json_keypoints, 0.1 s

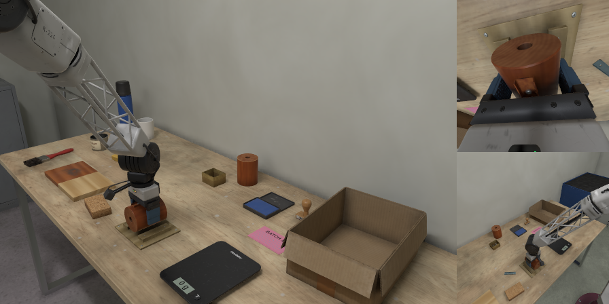R 638 389 59, 0 0 -100, 1 100 0, 79. Camera 141 -567 686, 61 70 -38, 75 -66 -2
{"arm": {"points": [638.0, 388.7, 179.4, 637.8, 339.0, 59.4, 638.3, 438.4, 59.4]}}

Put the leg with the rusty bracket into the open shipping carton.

{"arm": {"points": [649.1, 372.6, 217.4, 648.8, 328.5, 97.4, 649.3, 416.5, 97.3]}}
